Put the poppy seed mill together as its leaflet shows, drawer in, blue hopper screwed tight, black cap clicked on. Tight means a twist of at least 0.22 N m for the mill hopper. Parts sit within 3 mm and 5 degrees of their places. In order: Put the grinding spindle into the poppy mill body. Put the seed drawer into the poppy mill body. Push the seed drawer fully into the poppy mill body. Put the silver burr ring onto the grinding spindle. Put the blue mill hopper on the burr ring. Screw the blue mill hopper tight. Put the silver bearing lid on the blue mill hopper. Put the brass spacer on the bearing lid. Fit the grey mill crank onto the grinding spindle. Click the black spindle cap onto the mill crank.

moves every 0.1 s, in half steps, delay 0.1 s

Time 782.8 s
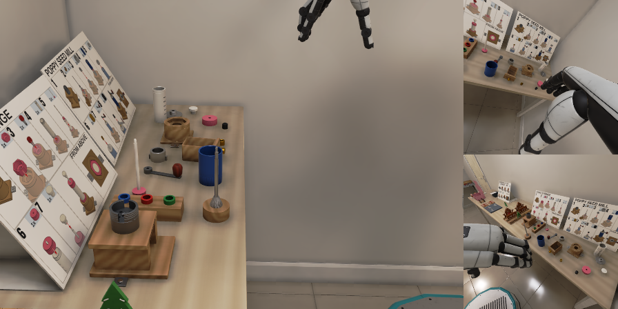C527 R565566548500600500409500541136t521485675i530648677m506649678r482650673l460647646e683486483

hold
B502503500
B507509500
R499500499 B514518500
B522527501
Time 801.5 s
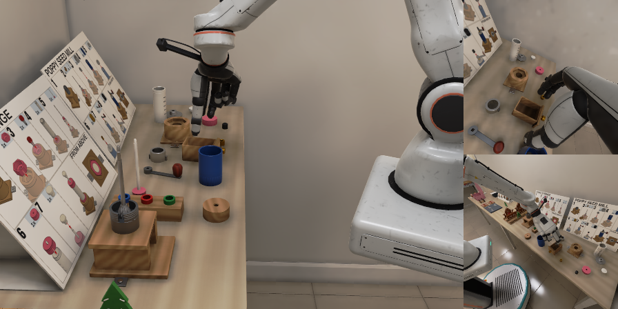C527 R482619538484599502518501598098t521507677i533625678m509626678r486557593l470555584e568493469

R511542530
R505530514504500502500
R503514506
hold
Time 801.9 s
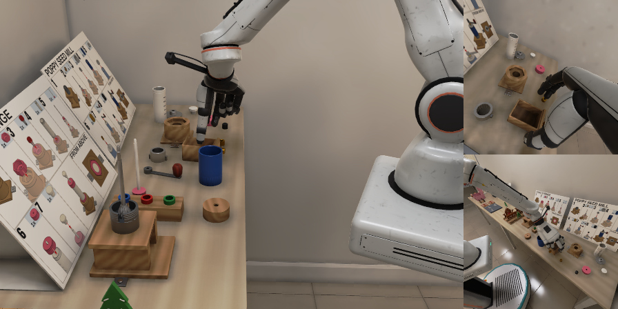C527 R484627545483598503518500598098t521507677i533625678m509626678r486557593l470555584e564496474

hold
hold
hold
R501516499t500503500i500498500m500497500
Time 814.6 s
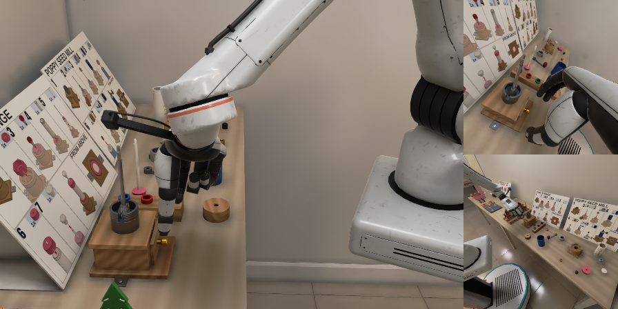C527 R473615428482598500501500600078t521517677i533616678m509616678r486557593l470555585e565495435

R489498569
R485498591500498500500
R483498610500496500500
R481496616501494501500
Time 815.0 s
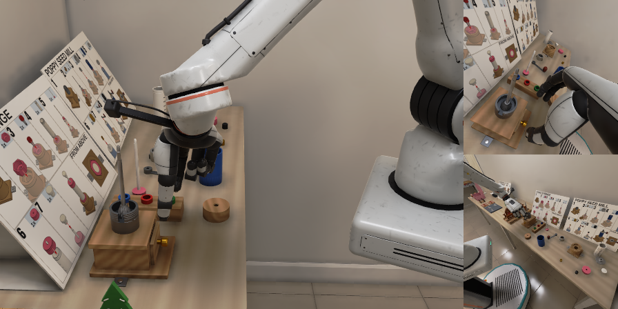C527 R471616441482598500500500600078t521517677i533616678m509616678r486557593l470555585e566494441

R480498622501494501500
R482498621501494501500
R480500622501492501500
R480500622503492503500
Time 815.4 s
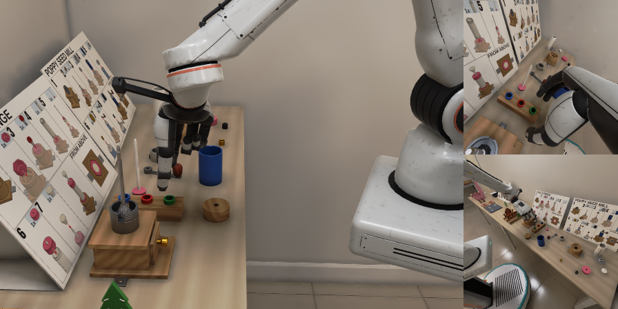C527 R467615467483598498495501600078t521517677i533616678m509616678r486557593l470555585e568492449

R480502622503494503500
R480504622504494502500
R480506622504492502500
R480506622503492503500
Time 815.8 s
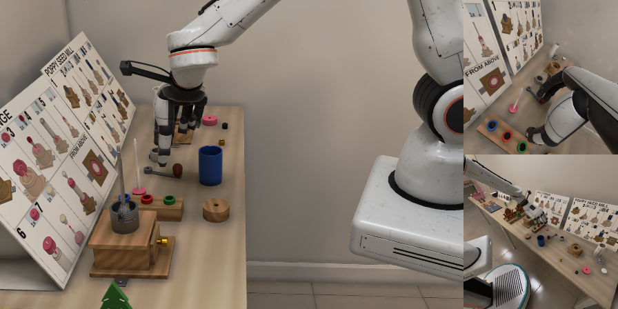C527 R462616494483598497489501599078t521517677i533616678m509616678r486557593l470555585e566493458

R482510621503494503500
R481514619503496503500
R481520614503496503500
R483524607504496502500
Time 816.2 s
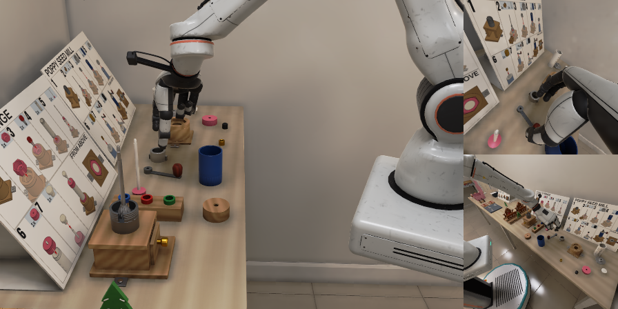C527 R458619520483598496483501598078t521517677i533616678m509616678r486557593l470555585e561496467

R487530587504496502500
R489532563
R495530537503500503500
R498526515
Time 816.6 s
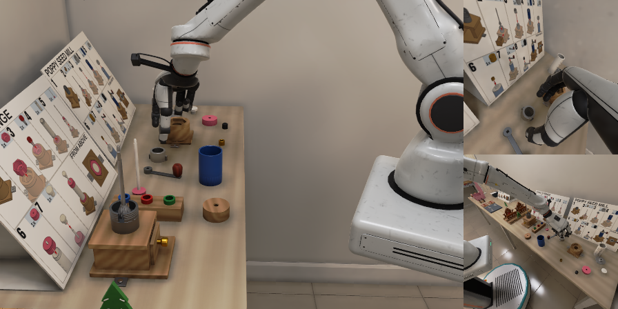C527 R455625538483599495479501598078t521517677i533616678m509616678r486557593l470555585e554502476

R498514504
hold
hold
hold
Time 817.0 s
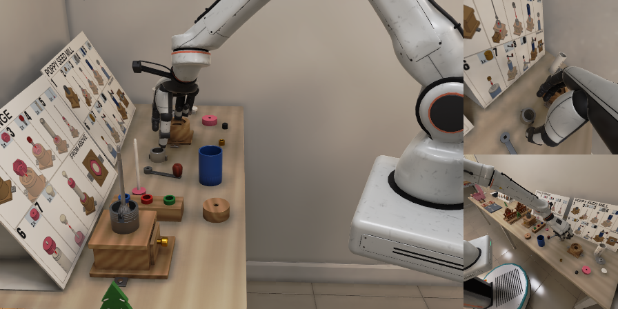C527 R454630542482598496479500598078t521517677i533616678m509616678r486557593l470555585e552504478

hold
R493512498t500503500i500497500m500497500
R486528496t500505500i500495500m500495500
R489542497500498500500t500505500i500495500m500495500
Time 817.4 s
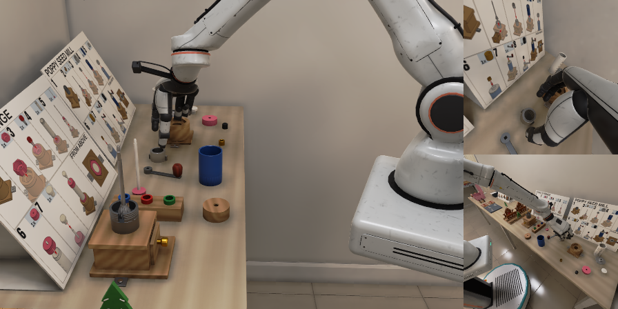C527 R454630542482598497480500598078t521517677i533616678m509616678r486557593l470555585e551505478

R495544497t500504500i500495500m500495500
R499538499t500504500i500495500m500496500
R500526500t500504500m500497500
R503514500t500504500m500498500l500500499
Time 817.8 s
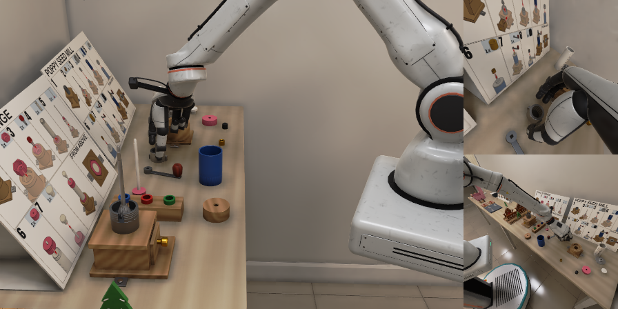C527 R452640541483598496479500598064t522523677i533609678m509609678r486557593l470555585e546510480

Rt500501500l501500500
R501498499
hold
hold
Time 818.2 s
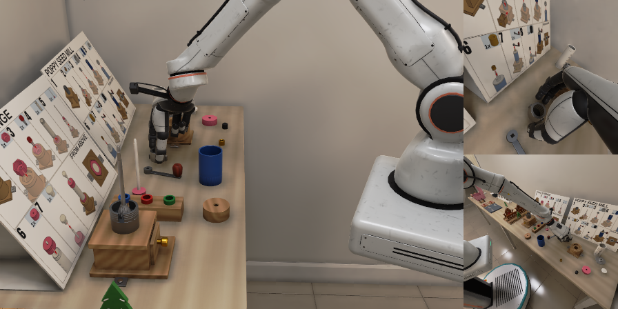C527 R452642541482598497479500598060t522526677i533607678m509607678r486557593l470555585e545511481

hold
Rt500505500i500495500m500495500
hold
Ri500495500m500495500
Rt500504500i500495500m500495500
Rt499504500i500495500m500495500
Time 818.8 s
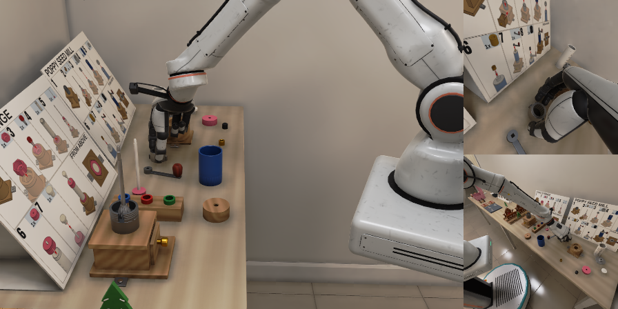C527 R452642541482598497479500598051t522530677i533602678m509602678r486557593l470555585e545511480

Rt499504500i500495500m500495500
Rt500505500i500495500m500495500
Rt500505500i500495500m500495500
Rt500505500i500494500m500501500
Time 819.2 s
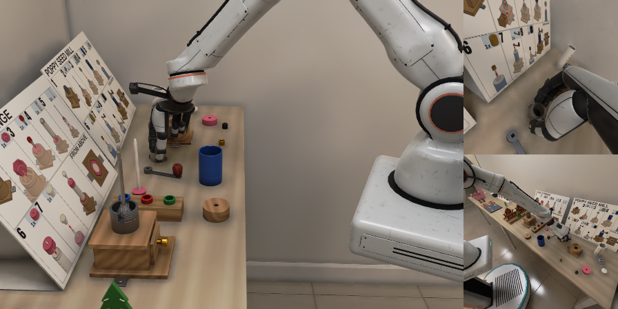C527 R452642541482598497479500598040t521535677i533596678m509596678r486557593l470555585e545511480

Rt500501500i500499500m500499500
Rt501508498i500497499m500496498r500501498l500501498
Rt501515496i499493497m500492497r500500496l500500496
Rt501513497i499493498r500500496l501500496
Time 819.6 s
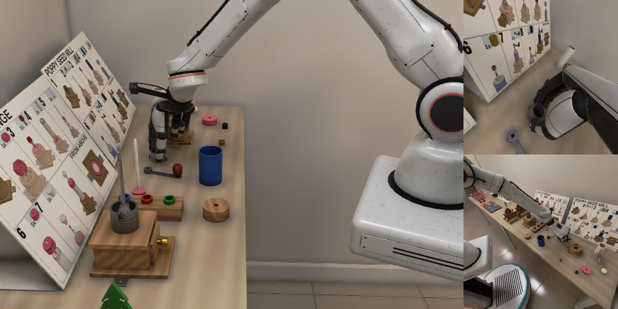C527 R452642541482598497479500598035t521537677i534594678m509594678r486557592l470556583e545511480

Rt501514497i499493498m500493498r499500496l501501496
Rr499500496l501501496
Ri499492498r500501496
Rr500501496l500501497
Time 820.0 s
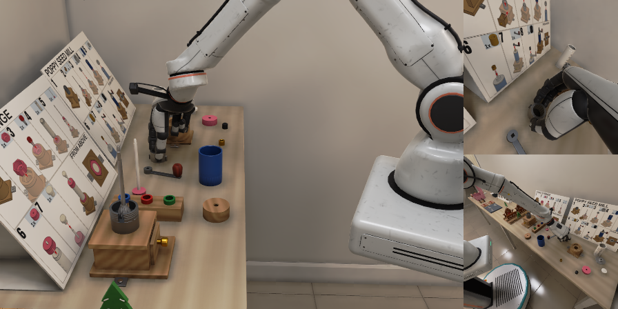C527 R452642541482598497479500598034t522538677i534593678m509594678r486557587l470557578e545511480

R501488501t501515496m499492498r500501496l500501497
R501470499500498500500t501516496r500501496l500501497
R502442493500492500500l500501497
R502414482500482500500t501517496i498491498m500492497r499502498
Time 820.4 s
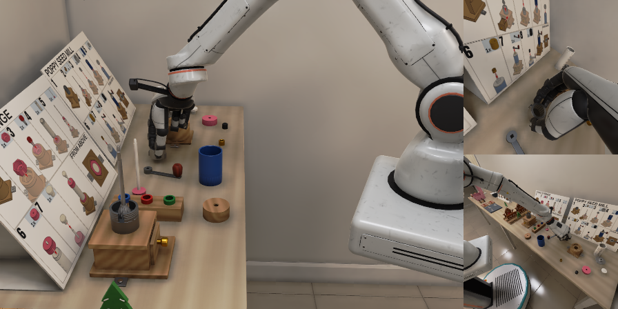C527 R452638541483598496477500597034t522538676i534593678m508594678r486558582l470558574e547509480

R503400465500472500500t501518496i498490498m500491497r499502498l500501498
R503396444500462500500
R501402429500458500500r500502499
R501414424500458500500t501519495
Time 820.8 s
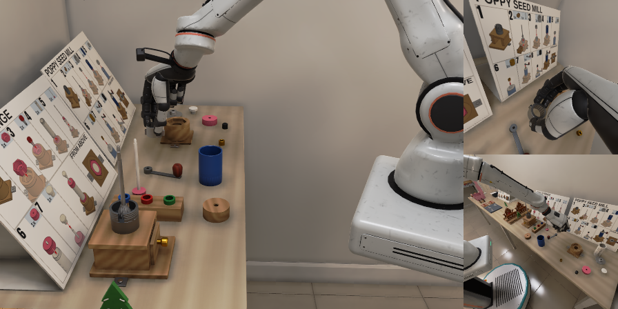C527 R452617531483598494456498590033t522538677i533593678m508593678r486560580l469559572e559499474

R503428425497458500500
R503436428497458500500
R501442429497460500500
R500446428497460500500
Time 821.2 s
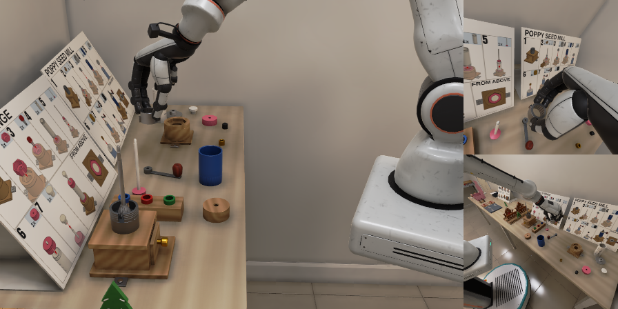C527 R452602515486599490431498572033t521538677i533593678m508593678r486561580l469559572e571492468

R500448425497458500500
R503450425497458500500
R502448418496454501500
R501444411496452501500
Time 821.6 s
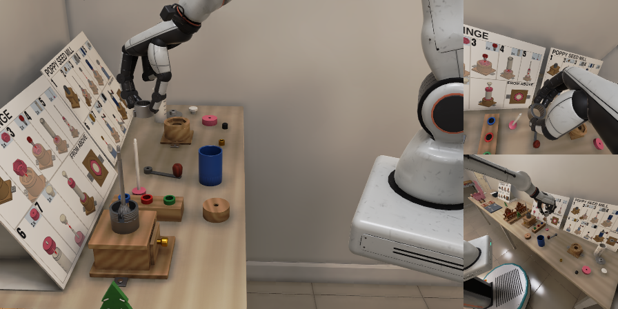C527 R452592499491599486412498548033t521538677i533593678m508593678r486561580l469559572e578489464

R500444401497448500500
R501442390497444500500
R501446381496444501500
R501448381494446500500
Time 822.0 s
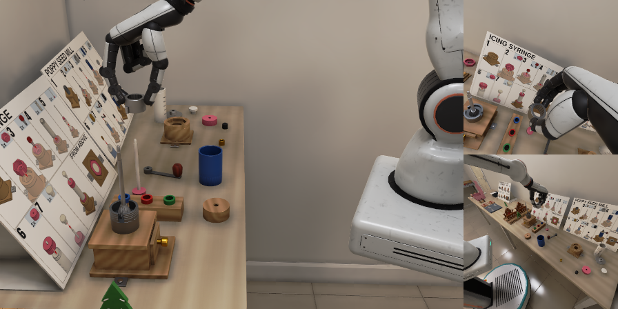C527 R452581479496599484401499515033t521538677i533593678m508593678r486561580l469559572e582488461

R501458381494450500500
R501468381494456500500
R502482385494462500500
R503498401497470500500
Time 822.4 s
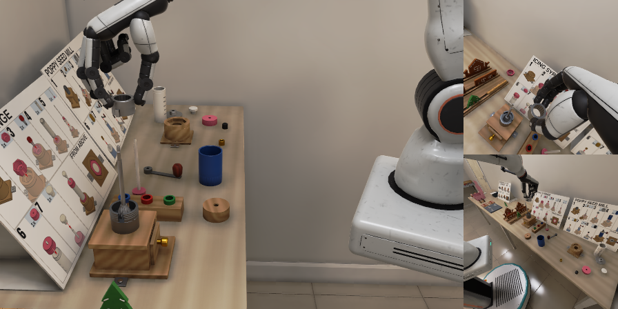C527 R451572450503599483403498474033t521538677i533593678m508593678r486561580l469559572e581488459

R502518434497480500500
R502536458496486498500
R504552480
R503564495497498500500
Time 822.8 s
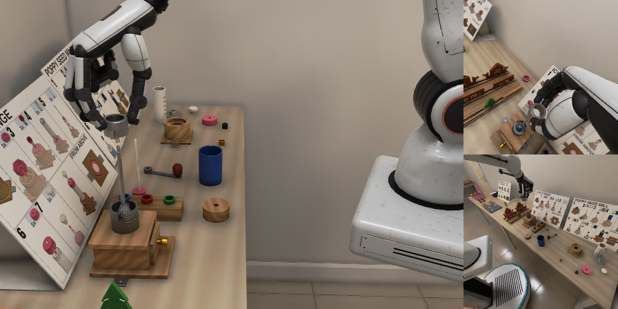C527 R451577436506599484408499461033t521538677i533593678m508593678r486561580l469559572e577489457

R503566500
R503566503
R503566503
R504566502
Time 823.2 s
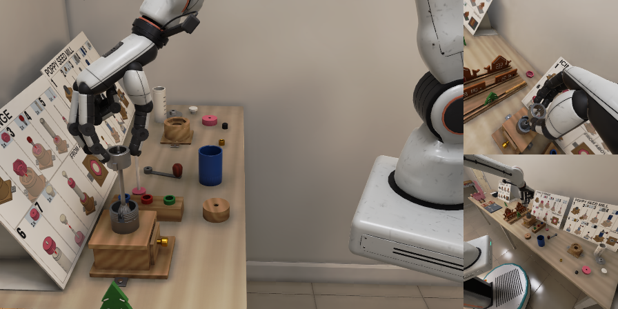C527 R451592436506598483408499460033t521538677i533593678m508593678r486561580l469559572e572490457

R504566502
R503562500
R503550500
R504536502
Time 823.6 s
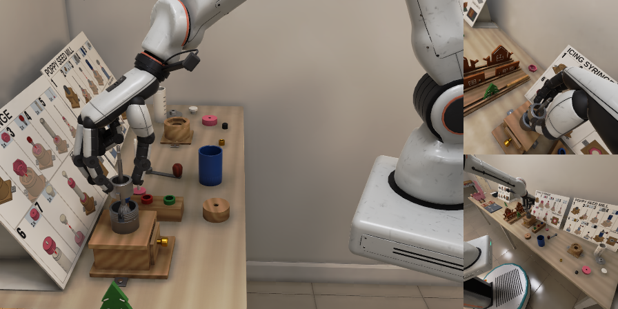C527 R451607436506598483408499460033t521538677i533593678m508593678r486561580l469559572e566493458

R503516503
R504504502
hold
hold
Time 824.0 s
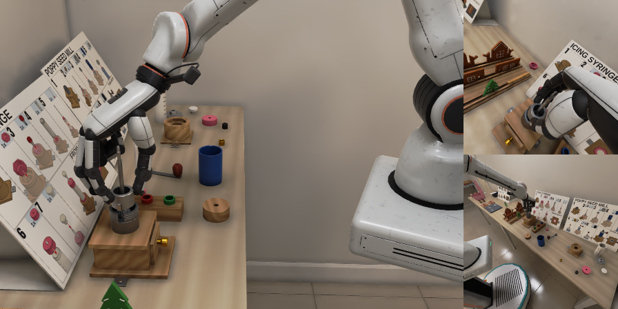C527 R451611436506598483408499460033t521538677i533593678m508593678r486561580l469559572e563494458

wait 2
R503500500500498500500
R503504500503496500500
R503506500
R503506500500498500500
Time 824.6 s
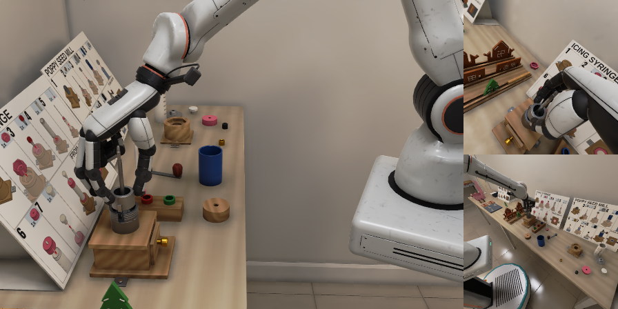C527 R451612436506598484409499459033t521538677i533593678m508593678r486561580l469559572e563494458

R503504500t500518495
R501504501
hold
hold
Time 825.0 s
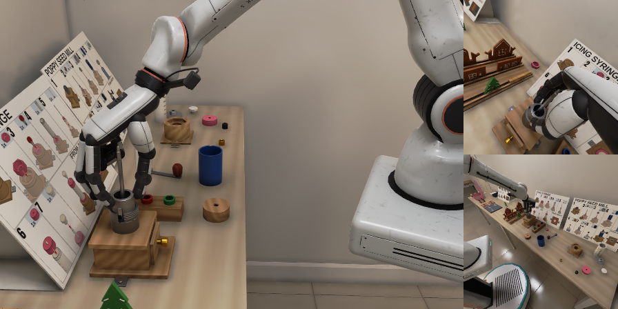C527 R451613436507598484409499458033t521538676i533593678m508593678r486561580l469559572e562495458

hold
hold
hold
R504496502
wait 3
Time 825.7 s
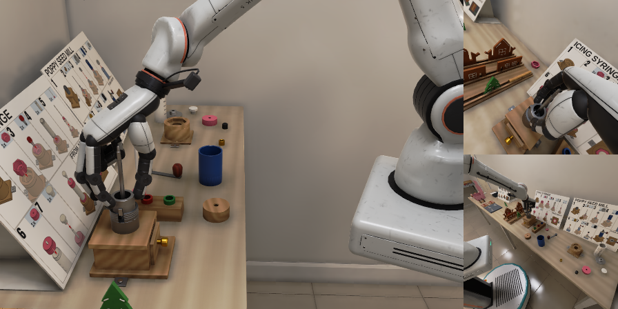C527 R451613436506598484409499458033t521538676i533592678m508593678r486561580l469559572e562495458

R503502500
R503506500
R503508500
R504506502
R504504502
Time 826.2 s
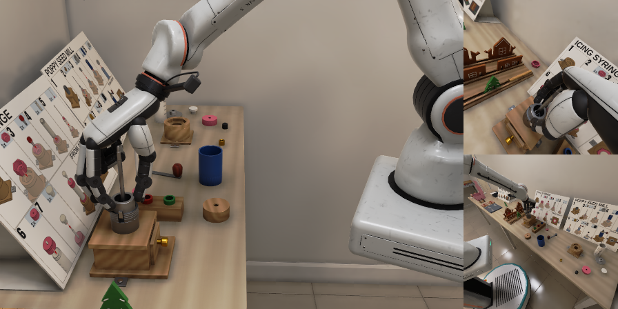C527 R451615436507598484409499458033t521538676i533592678m508593678r486561580l469559572e561495458

hold
hold
R504502502t501509498i499495499m500496499
R504500502t500501500i500501500m500500501
R504498502t500499500m500501500
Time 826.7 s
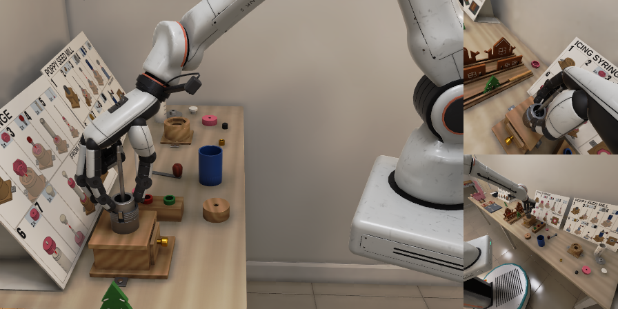C527 R451615436506598484409498458034t521538676i533592678m508593678r486561580l469559572e561495458

R504494502t500499500i500502500m500502500
R503478500t500499500i500502500m500503500
R501456501t500498500i500503500m500503500
R501432501t500492500i500509500m500508500r500497504l501498505
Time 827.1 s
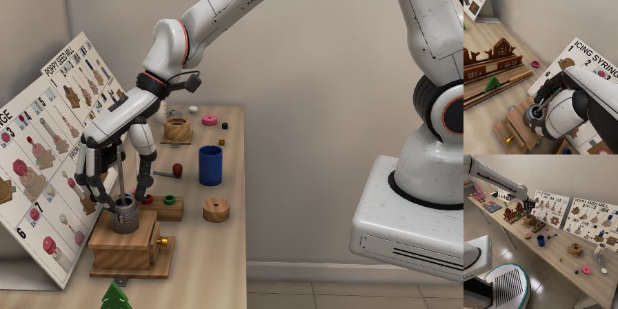C527 R451613436506598484409499458038t521536677i533595678m508595678r486561580l469559572e562495458

R504416502t500487500i500514500m500513500r500496505l500498504
R503406500t501485500i500516500m500515500r500498508l501498508
R503410500t501490500r500499505l500499505
R503420503r500500504
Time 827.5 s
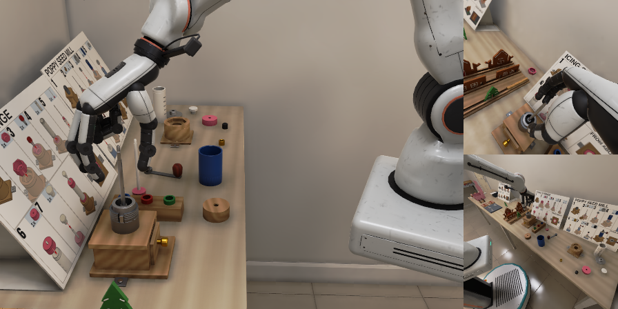C527 R452597436506598484409499459064t521523677i534609678m509609678r486558585l469557577e570491458

R505434506t500499500r500500503l500500502
R513448523501496499500r500500503l501500502
R524462548501494499500r500500503l501500502
R537480577504490499500r500500503l501500502
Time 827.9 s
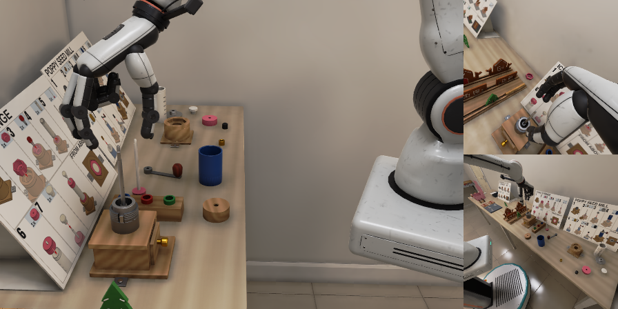C527 R453582438506599485409499458074t521519677i534614678m509614678r486558590l469556582e575489458

R548496599506486497500l500500502
R553510611507484496500l500499502
R554518615509482498500
R553528613510480496500
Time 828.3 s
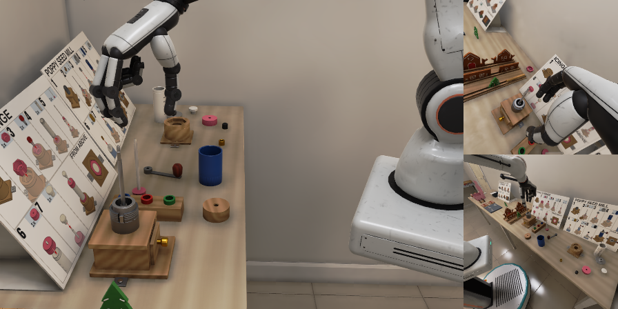C527 R462580458508599489414501450074t521519677i534614678m509614678r486557593l469556584e580488461

R553534613510480496500
R552540609510478496500
R555546609511478498500
R551554605511480498500
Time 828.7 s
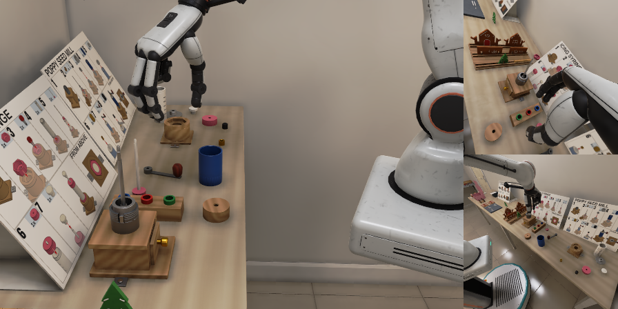C527 R474587482509600497422505437074t521519677i534614678m509614678r486557593l469555585e579489466

R550562601511480498500
R546574593510482499500
R539580580508484500500
R529578557507488499500
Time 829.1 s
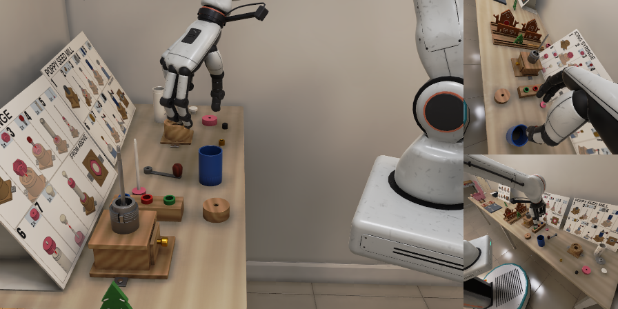C527 R484601504508599506432510428074t521519677i534614678m509614678r486557593l469555585e575492474

R521570535506492497500
R512554516504494499500
R505536506
R503518500503498500500
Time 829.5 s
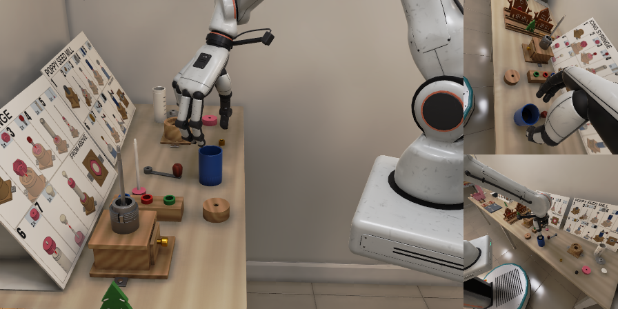C527 R488616514508599509437512423074t521519677i534614678m509614678r486557593l469555585e570496481

hold
hold
hold
hold
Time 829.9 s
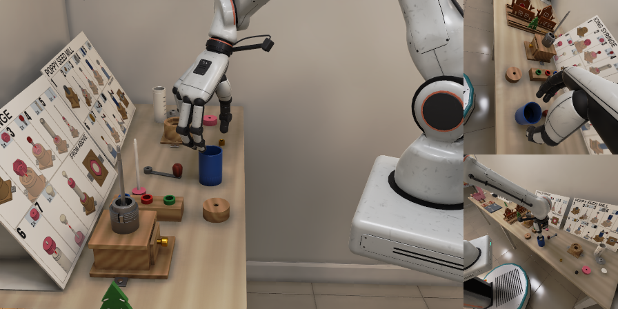C527 R489618514508599510438513423074t521519677i534614678m509614678r486557593l469555585e569496482

hold
R501498499
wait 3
R500516500501500501500
R500534500
R501546499
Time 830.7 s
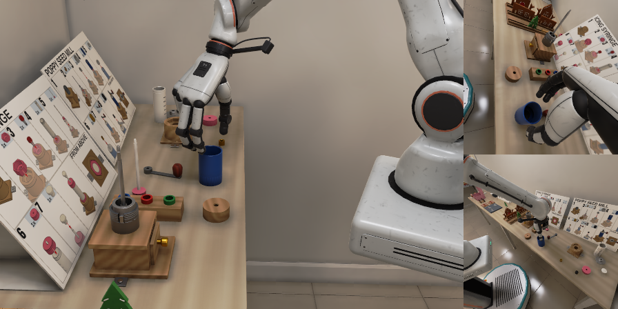C527 R488621514508599511438514423074t521519677i534614678m509614678r486557593l469555585e568496482

R501544499
R501538499
R503528500
R503514500
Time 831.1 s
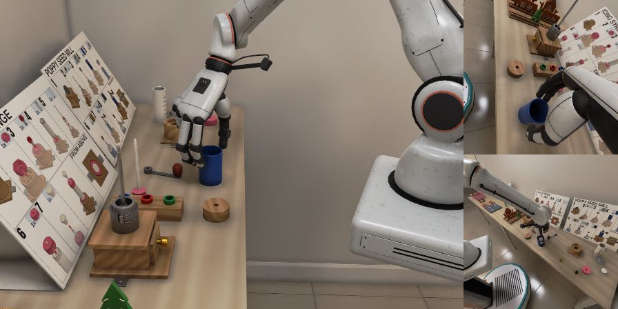C527 R488630514508599511438514423074t521519677i534614678m509614678r486557593l469555585e565499485

hold
R501496499
hold
Rt500503500i500497500m500497500
Rt500505500i500495500m500495500
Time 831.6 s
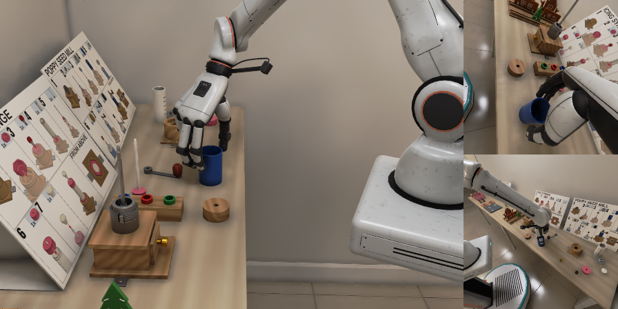C527 R488631514508599511438514423074t521519677i534614678m509614678r486557593l469555585e564500485

Rt500505500i500495500m500495500
Rt500505500i500494500m500495500
Rt500504500i500494500m500495500
Rt500504500i500494500m500495500
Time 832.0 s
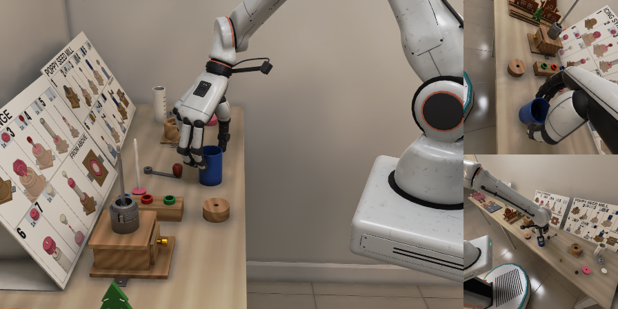C527 R488631514508599511438514423063t522524677i534608678m508608678r486557593l469555585e564500485

Rt500504500i500499500m501495500
Rt500499500m501495500
Rt500503499i500496499m500499499
Rt500510499i500493499m500496499r500500497l501501497
Rt501518497i499491498m499494498r500500496l501501496
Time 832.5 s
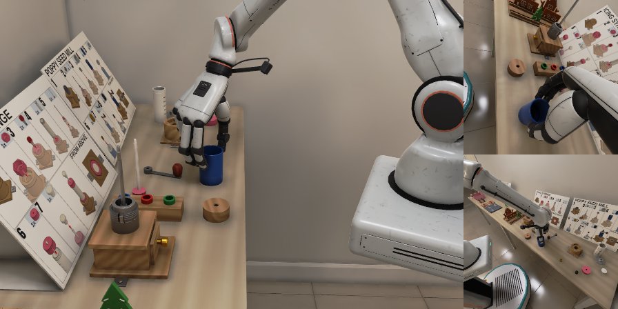C527 R488631514508599511438513423056t522525677i534604678m509603678r486557593l469555585e564500485

Rt501519497i499491499m500492498r500500496
Rt502519497i499490499m500491498r500500496l501501496
Ri499489498r500500496
Rr500501496l501501497
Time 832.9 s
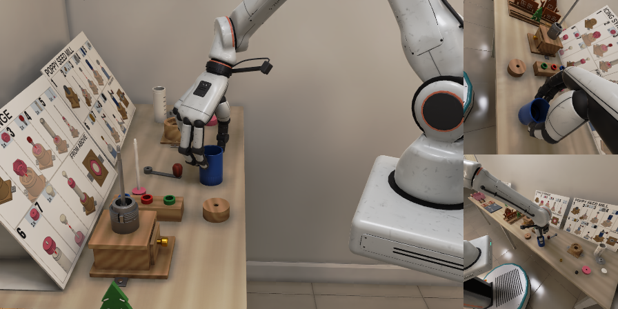C527 R488631514508599511438513423053t521528677i534603678m509602678r486557589l470556580e564500485

Rr500501496l500501497
hold
R503496500r499501496l500501497
R501482499
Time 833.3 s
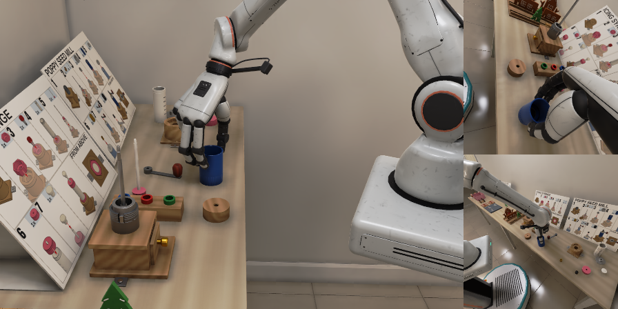C527 R488631514508599511438513423053t521528677i534602678m509602678r486558584l470558576e564500485

R499466493r499501497l500501497
R491448475500494500500
R483434457500490500500r500502498
R474422440500486500500
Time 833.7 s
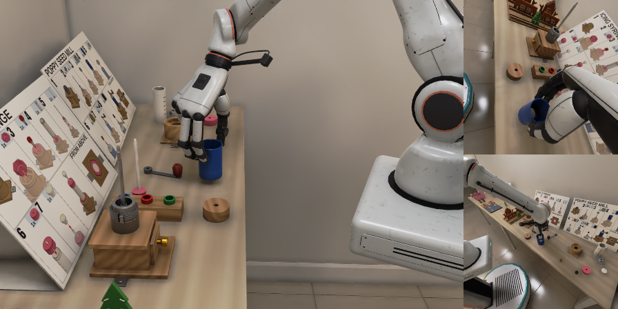C527 R487625511507599511439513422053t522528677i534602678m509602678r486559580l469559573e566497482

R469416426500480500500
R465412419500476500500
R465414419499474499500
R465414416497472500500
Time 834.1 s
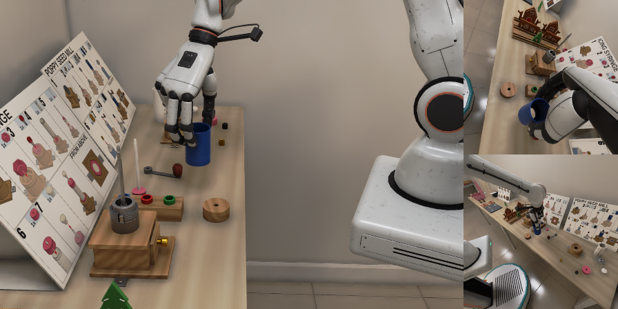C527 R480608497505599513450514414053t522528677i534602678m509602678r486560579l469559572e570493474

R465416416497472500500
R464414414497470500500
R462418416497470500500
R461420414497472500500
